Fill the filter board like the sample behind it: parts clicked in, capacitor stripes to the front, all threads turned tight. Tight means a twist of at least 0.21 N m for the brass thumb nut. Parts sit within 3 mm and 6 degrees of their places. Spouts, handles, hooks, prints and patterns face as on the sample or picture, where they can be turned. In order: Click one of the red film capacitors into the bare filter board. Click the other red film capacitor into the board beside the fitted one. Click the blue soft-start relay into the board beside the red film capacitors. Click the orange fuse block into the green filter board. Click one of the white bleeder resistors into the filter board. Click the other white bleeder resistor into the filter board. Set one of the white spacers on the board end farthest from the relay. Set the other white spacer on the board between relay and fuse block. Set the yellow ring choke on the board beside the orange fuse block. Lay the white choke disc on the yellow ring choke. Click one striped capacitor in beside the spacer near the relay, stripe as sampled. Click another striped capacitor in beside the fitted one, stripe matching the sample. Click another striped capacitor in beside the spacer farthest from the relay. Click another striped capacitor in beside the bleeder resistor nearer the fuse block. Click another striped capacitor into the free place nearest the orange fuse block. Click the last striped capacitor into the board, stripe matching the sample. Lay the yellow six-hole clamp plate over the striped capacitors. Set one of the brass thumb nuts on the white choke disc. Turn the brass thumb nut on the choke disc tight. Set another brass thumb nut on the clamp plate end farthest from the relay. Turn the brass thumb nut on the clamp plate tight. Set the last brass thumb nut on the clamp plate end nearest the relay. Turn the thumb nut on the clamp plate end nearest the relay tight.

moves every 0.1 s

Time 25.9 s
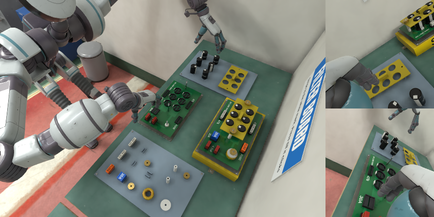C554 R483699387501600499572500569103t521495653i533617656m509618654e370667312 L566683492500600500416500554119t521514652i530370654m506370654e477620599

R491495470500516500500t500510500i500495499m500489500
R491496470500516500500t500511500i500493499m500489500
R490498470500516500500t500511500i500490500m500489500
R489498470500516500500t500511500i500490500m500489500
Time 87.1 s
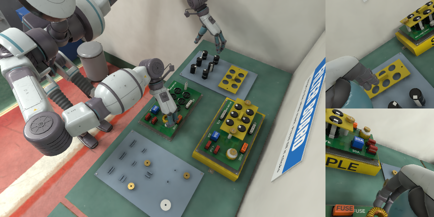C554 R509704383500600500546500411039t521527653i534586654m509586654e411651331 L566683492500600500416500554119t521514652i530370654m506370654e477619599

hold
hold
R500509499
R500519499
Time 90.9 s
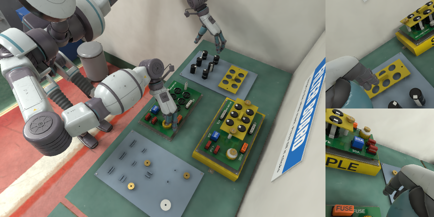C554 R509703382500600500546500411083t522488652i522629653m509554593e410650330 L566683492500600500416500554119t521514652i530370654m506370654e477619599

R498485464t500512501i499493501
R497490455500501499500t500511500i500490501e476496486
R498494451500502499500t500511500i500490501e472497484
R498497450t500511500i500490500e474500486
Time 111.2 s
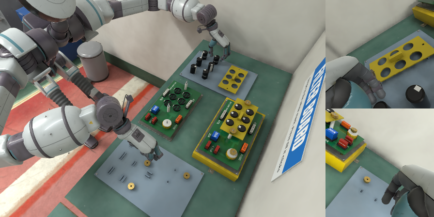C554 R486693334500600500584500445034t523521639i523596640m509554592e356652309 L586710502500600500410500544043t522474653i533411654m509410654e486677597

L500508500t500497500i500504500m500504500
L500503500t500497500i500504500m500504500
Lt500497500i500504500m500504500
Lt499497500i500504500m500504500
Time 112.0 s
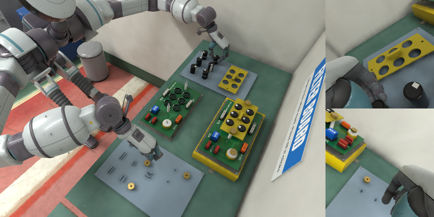C554 R486693334500600500584500445034t523521639i523596640m509554592e356652309 L586712502500600500410500544029t521468653i534420655m509418655e486677597

L499486499t502480494i499509497m499510496
L498471497t503469490i498514495m499516494
L492461491t502474492i498512496m499513495
L484459483t502473491i498515495m500515494
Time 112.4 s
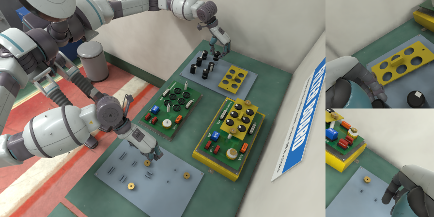C554 R486693334500600500584500445034t523521639i523596640m509554592e356652309 L585702500500600500410500544025t522465653i534420654m508419654e488676595

L476465474t503469489i498516495m500516494
L470475467t504465487i497518494m499518493e511499486
L467485464501501501500e512501484
L466490463e512504483
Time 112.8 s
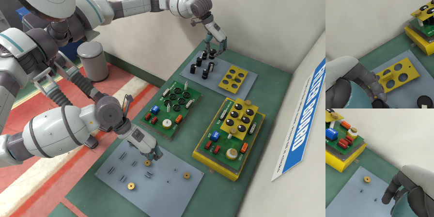C554 R486693334500600500584500445034t523521639i523596640m509554592e356652309 L573690487500600501411500545025t522465653i533421654m508419654e492676590

L465496461i498518494
L465498461
L464500462
L465500462500501500500
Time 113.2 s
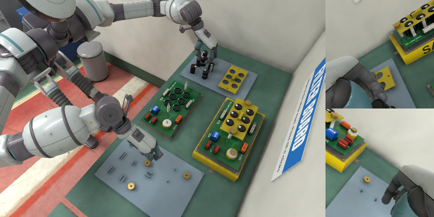C554 R486693334500600500584500445034t523521639i523596640m509554592e356652309 L560689472500600501411500545025t522465653i534421654m508419654e498680581

L465500462
L465500462e514507471
L464500462e514506469
L464500462e515506464
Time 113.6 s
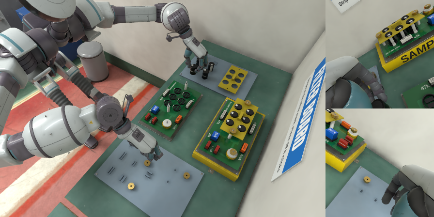C554 R486693334500600500584500445034t523521639i523596640m509554592e356652309 L543689453501600501411500545025t522465653i534421654m508419654e504683568

L465500461500501501500e514509461
L465500461t503466487e513508459
L465501462e512506458
L465505463e510507457
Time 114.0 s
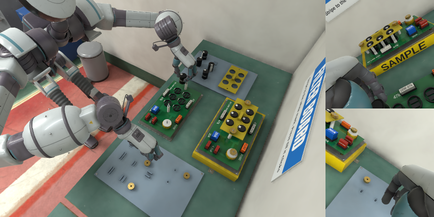C554 R486693334500600500584500445034t523521639i523596640m509554592e356652309 L528690436500600501411500546025t522465653i534421654m508419654e510687551

L465508463e509505460
L467512464e508495467
L473519471500501501500e505497475
L480522479e501506483
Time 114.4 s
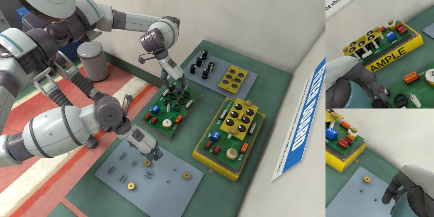C554 R486693334500600500584500445034t523521639i523596640m509554592e356652309 L515695421500600501411499546024t522465653i534421654m508419654e514686536

L489525489
L496521495
L499514499
hold
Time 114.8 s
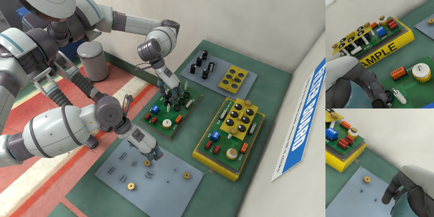C554 R486693334500600500584500446034t523521639i523596640m509554592e356652309 L512704418499600501412499547024t522465653i534421654m508419654e513691534

hold
hold
L500505500
L499511500501500499500
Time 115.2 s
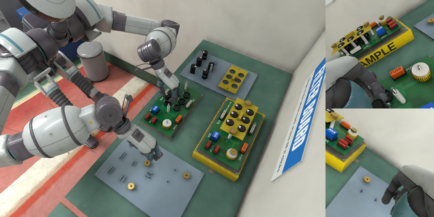C554 R486693334500600500584500445034t523521639i523596640m509554592e356652309 L511706418499600501412499547024t522465653i534421654m508419654e512692534

L499512500
L499510500
L500510500
L500514501
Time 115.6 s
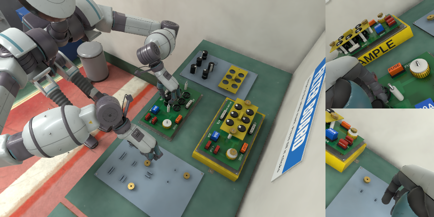C554 R486693334500600500584499445034t523521639i523596640m509554592e356652309 L511708418501600502412500547024t521465652i534421654m508419654e512693535

L500517500
L500519500
L500516500
L500515500
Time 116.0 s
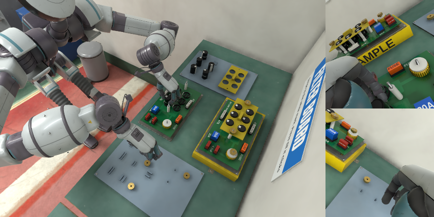C554 R486693335501600500584499445034t523521639i523596640m509554592e356652309 L511710418501600501412501547024t521465652i534421654m508419654e511695535

L500509500e500499501
L500503500
L500503500
L500503500
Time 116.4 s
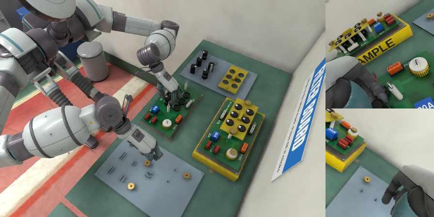C554 R486693334500600500584500445034t523521639i523596640m509554592e356652309 L511710418500600502412500547024t521465652i534421654m508419654e512693535

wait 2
L500502500t503474492i498513496m500513495
L500501500t501491498i499504499m500505499
Lt500501500i500499500m499500500
L500499500m500499500
L500486501i500499500
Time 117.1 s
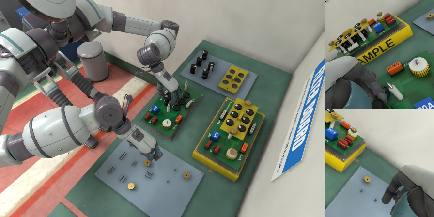C554 R486693334500600500584500445034t523521639i523596640m509554592e356652309 L511709418500600502412499547028t521467653i534419654m508418655e512693535

L504472503t500500499m500499500
L515468513t500502500i500498500m500498500
L527475525500501500500t500506500i500494500m500494500e500483530
L535484533499502500500t500509501i500490500m501491500e495486542
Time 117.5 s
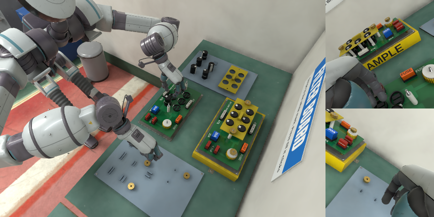C554 R486693334500600500584500445034t523521639i523596640m509554592e356652309 L517698423500600502412499547033t521469652i534416654m508415655e513687540

L538490536t500509501i499490500m501492500e492490545
L539496536500501500500m501495500e490492544
L539498535500501500500e488493543
L538499535500502500500m500499500e487493540
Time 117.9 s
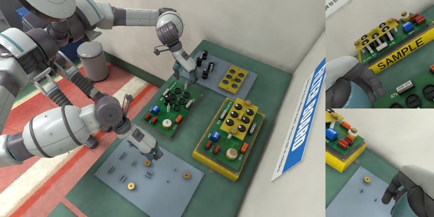C554 R486693334500600500584499445034t523521639i523596640m509554592e356652309 L534695439500600501413500549051t521478653i533406654m509407655e508683559

L538500536e487493537
L539501536500501500500e487493533
L539501536499501500500e486492532
L538503535499501500500
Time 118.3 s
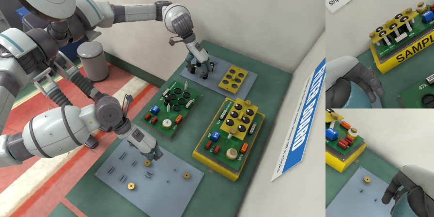C554 R486693334500600500584499446034t523521639i523596640m509554592e356652309 L550695455500600501414499551051t521478653i533406654m509406655e502680573

L536505534
L533507530500501499500
L528511525
L518516517500501500500
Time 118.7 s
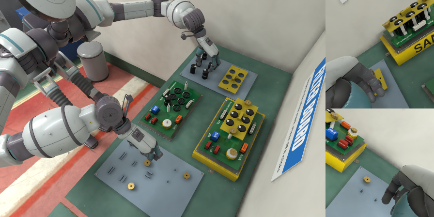C554 R486693334500600500584499445034t523521639i523596640m509554592e356652309 L564698468500600501415500553051t521478653i533406654m509406655e497679582

L509517508
L503512503
hold
hold
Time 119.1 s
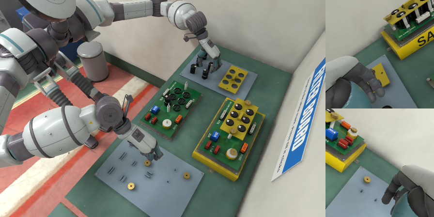C554 R486693334500600500584500445034t523521639i523596640m509554592e356652309 L566703471500600500415499553051t521478653i533406654m509406655e496680584

hold
L500510499500498500500t500498500i500501500m500502500
L500519499500496499500t500494500i500505500m500505500e498502502
L500521500500496499500m500505500
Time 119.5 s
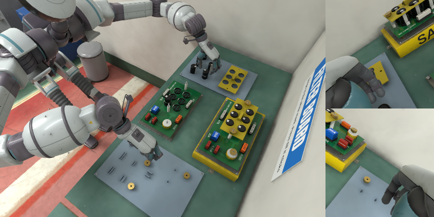C554 R486693334500600500584500445034t523521639i523596640m509554592e356652309 L566707471500600501414500551047t521476653i533408654m509409655e495680584

L500516500t500495500i500504500m500505500
L500512500t500496500i500504500m500505500
L500508500t500496500i500504500m500505500
Lt500496500i500504500m500505500
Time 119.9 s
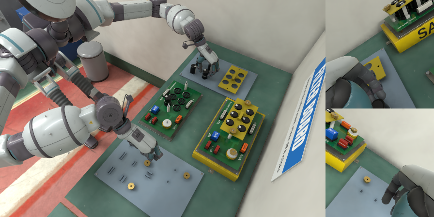C554 R486693334500600500584500445034t523521639i523596640m509554592e356652309 L566713471501600501413500549035t521470653i533414654m509415655e495681585

L500501500t500496500i500504500m500505500
Lt500496500i500504500m500505500
Lt500501500i500504500m500501500
Li500504500
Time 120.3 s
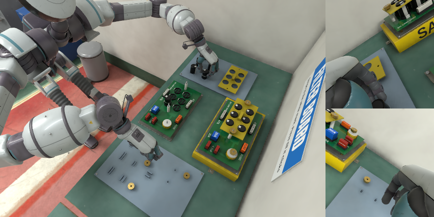C554 R486693334500600500584500445034t523521639i523596640m509554592e356652309 L566713471501600501413500549030t522468654i533418655m509419655e494681585

Lt500493498i500502499m500504498
L500498500t502478495i499507498m500510496
L499486500500499500500t503471492i499511497m499514495
L498472498500497500500
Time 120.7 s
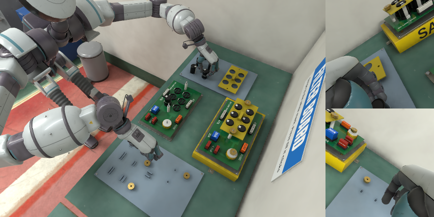C554 R486693334500600500584500445034t523521639i523596640m509554592e356652309 L566711471501600501413500549026t522465653i534419654m509419654e495681585

L491462492500494499500t502473491i498513496m499515494
L483460485500492499500
L475465479500492500500t502470489i498515495m500516493e515494476
L469474473501491500500t503466488i498517495m499518493e516497474
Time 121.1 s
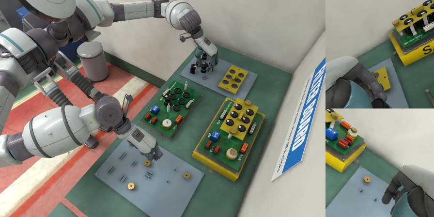C554 R486693334500600500584500445034t523521639i523596640m509554592e356652309 L561696466502600500409502541025t522465653i534419654m509420655e500679578

L465483470501491500500t503465487i497517494m499519492e517501468
L462490468500491500500e516504466
L461495467500491500500
L461498467501492500500
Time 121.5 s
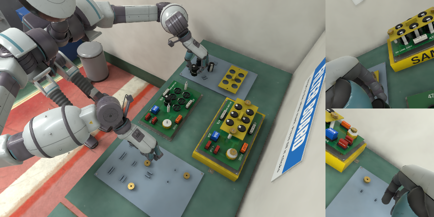C554 R486693334500600500584500445034t523521639i523596640m509554592e356652309 L544690451502600500403502526025t522465653i533420654m508420654e507680564

L461502467501492500500e515504456
L461504467501491500500e515490460
L462509468501491500500e514478465
L465512471500492500500e511472468
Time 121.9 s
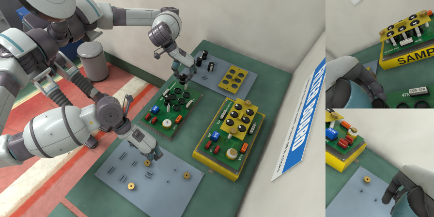C554 R486693334500600500584500445034t523521639i523596640m509554592e356652309 L528692437503600501401503513025t522465653i533420654m508420654e513677547

L472519477500493501500e508476475
L480523483500494501500e506481482
L489524491500496500500e503486491
L495521497500497500500e501489498
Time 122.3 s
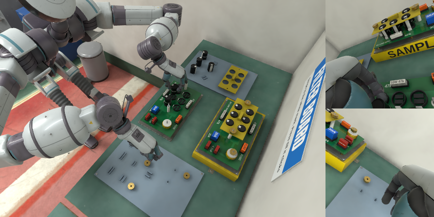C554 R486693334500600500584500445034t523521639i523596640m509554592e356652309 L519701429503600502400503504025t522465653i533420654m508420654e516668539

L498512500e500494501
L499504500500500501500
Lt502467488i498516495m500517493
Lt501474492i499513497m500514495
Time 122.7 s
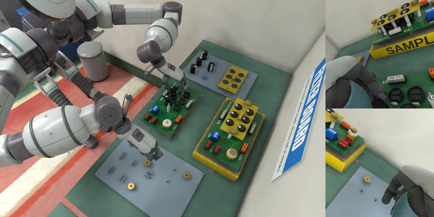C554 R486693334500600500584500445034t523521639i523596640m509554592e356652309 L518704429502600502400502503025t522465653i533420654m509420654e516667539

Lt501475492i499512496m500513495
L500505500500501500500
L500510500500502501500
L500511500
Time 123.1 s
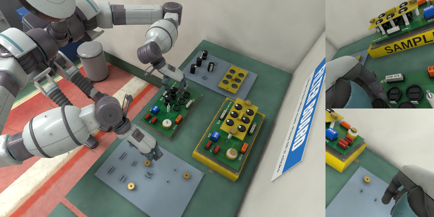C554 R486693334500600500584500445034t523521639i523596640m509554592e356652309 L518706429502600502400502504025t522465653i534420654m509420655e516668540

L500510500
L500511500
L500513500t501473491i497513496m499514494
L500516500t502469490i497514496m499516494
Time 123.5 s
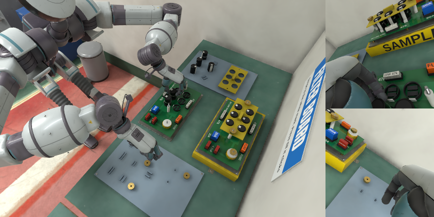C554 R486693335501600500584499445034t523521639i523596640m509554592e356652309 L518709429502600501400502504025t521465653i534420654m509420654e515670540

L500518500t504466487i497515495m499517493
L500516500t504464487i498516495m499518493
L500514500
L500508500t504465487e500499501
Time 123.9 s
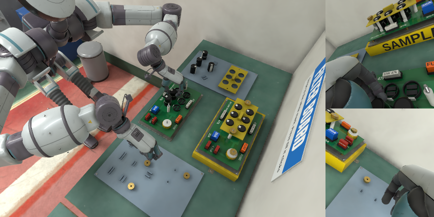C554 R486693335501600500584499445034t523521639i523596640m509554592e356652309 L518710429502600501400502504025t521464652i534420654m509419654e515671540

L500503500e500497499
L500502500e500498499
L500502500
hold
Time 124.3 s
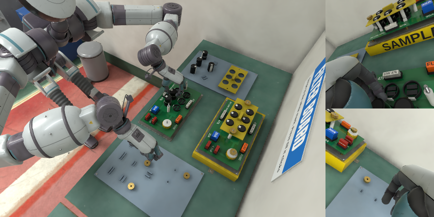C554 R486693334500600500584500445034t523521639i523596640m509554592e356652309 L518710429502600502400502504025t521465653i534420654m509419654e515669540

hold
L500501499t503473491i498512496m499514494
Lt501491498i499504499m500505499
L500500500t500501500i500499500m501500500
L500498500m500499500
L501486500i500499500
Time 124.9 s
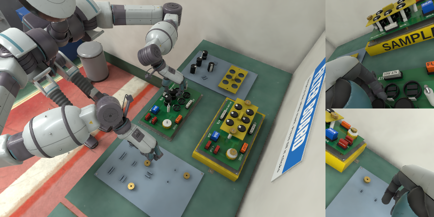C554 R486693334500600500584500445034t523521639i523596640m509554592e356652309 L518709429501600502400501504029t522467653i534418654m509418655e515669540

L503472503t500500499m500499500e501478504
L511468517t500502500i500498500m500497500e497467519
L519473531t500506500i500493500m500493500e493476538
L525483540t500509501i500490501m500491500e488489547
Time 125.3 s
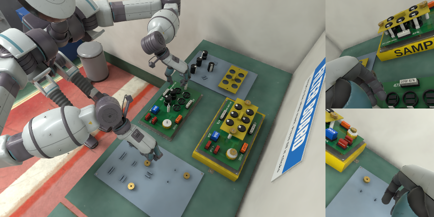C554 R486693334500600500584500445034t523521639i523596640m509554592e356652309 L524697438502600502400502505038t521471653i534413654m509413655e514659548

L528491544t500509500i499491500m500492499
L529495544t500505500i499495500m500495500
L528498544
L528499543e479499546
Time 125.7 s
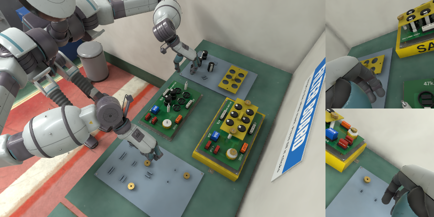C554 R486693334500600500584500445034t523521639i523596640m509554592e356652309 L534695455501600501400501505050t521477653i534407654m509406654e506659569

L528500544499499500500e477498544
L528500544e477503539
L528500544
L528501544500500500500
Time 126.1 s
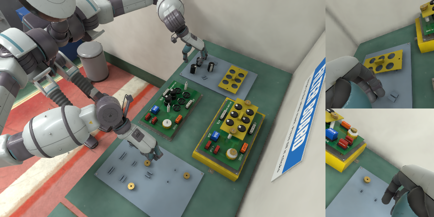C554 R486693334500600500584500446034t523521639i523596640m509554592e356652309 L548695477501600500400501504051t521477653i533406654m509406655e496660587

L529500544
L528500544500500500500
L528501544
L528503543
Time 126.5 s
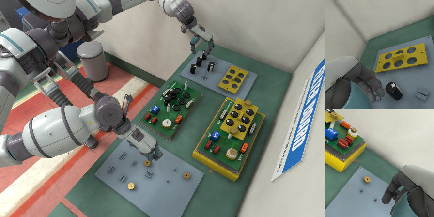C554 R486693334500600500584499445034t523521639i523596640m509554592e356652309 L559695496500600501400500504051t521477653i533406654m509406655e486660599

L527505541
L524508537
L520511532
L513515521
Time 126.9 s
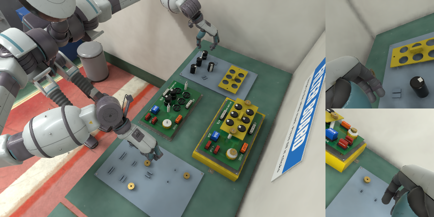C554 R486693334500600500584500445034t523521639i523596640m509554592e356652309 L569699511500600500400500504051t521477653i533406654m509406655e478659607

L506518510500500500500
L502512503
hold
hold
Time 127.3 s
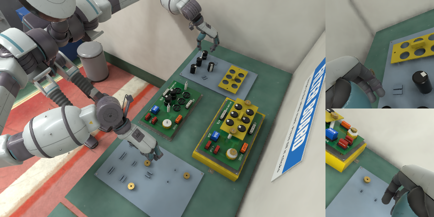C554 R486693334500600500584500445034t523521639i523596640m509554592e356652309 L569703513500600500400500504051t521477653i533406654m509406655e477660608

hold
L500509500500496500500t500495500i500503500m500504500
L501518501500492500500t500494500i500504500m500505500
L500521500500494500500i500504500m500505500
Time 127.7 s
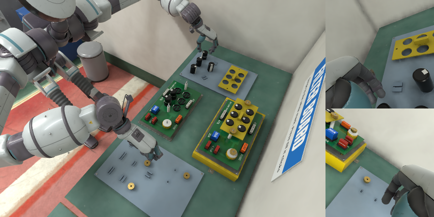C554 R486693334500600500584500445034t523521639i523596640m509554592e356652309 L570708513500600500400500497042t521473653i533410654m509410655e477660607

L500517500t500496500i500504500m500505500
L500511500t500497500i500504500m500505500
L500506500t500497500i500504500m500505500
L499504500t500497500i500504500m500505500
